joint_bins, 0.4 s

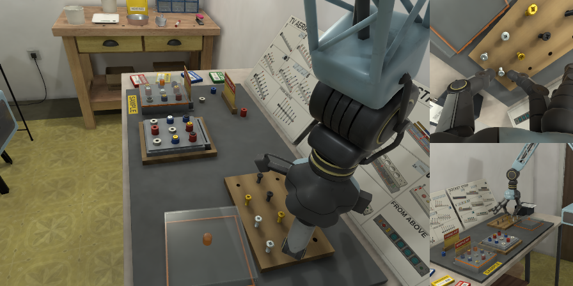R joints 21 40 26 114 -29 30 -25, 661 10 67, 3 4 -100, 64 76 5, 24, tips 0 -25 176, 30 124 157, 0 22 178, -30 125 156. Torso joints 566. Camera 434 -233 483, 19 77 -61, 98 -18 7

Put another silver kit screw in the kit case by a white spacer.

127 129 127 128 127 127 128 15 128 133 128 128 128 128 128 123 128 128 128 128 128
